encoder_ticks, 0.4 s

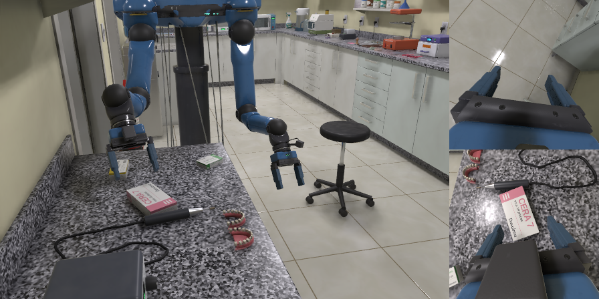R joints 7 51 61 15 -76 -22, 824 -248 963, 61 19 -77, 29 -96 -1, 94. L joints 8 3 99 0 -67 -166, 577 284 734, 57 8 -82, 33 -93 14, 94. Torso joints 586. Camera 1763 -172 1385, -91 16 -37, 18 98 -3
2127,2627,2747,2224,1184,1795,94,2136,2081,3173,2046,1289,165,94,586

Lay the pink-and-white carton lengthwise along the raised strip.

2137,2653,2681,2308,1210,1663,94,2136,2080,3173,2047,1289,164,94,586
